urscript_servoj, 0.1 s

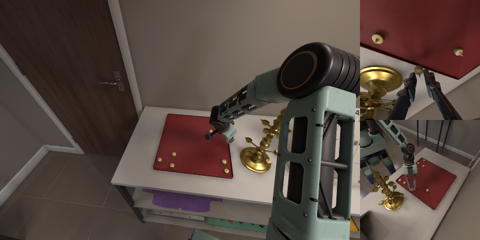R joints -6 44 23 109 -83 39 122, 578 121 78, 44 -25 -86, 50 87 0, 21. Torso joints 408. Camera -4 166 727, 66 27 -70, 38 -93 0
servoj([-0.0965, 0.7761, 0.4084, 1.9006, -1.4439, 0.6807, 2.1313])
rq_move(216)
set_torso([0.408])

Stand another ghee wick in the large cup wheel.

servoj([-0.0420, 0.6597, 0.4640, 1.9635, -1.3238, 0.7304, 2.0897])
rq_move(217)
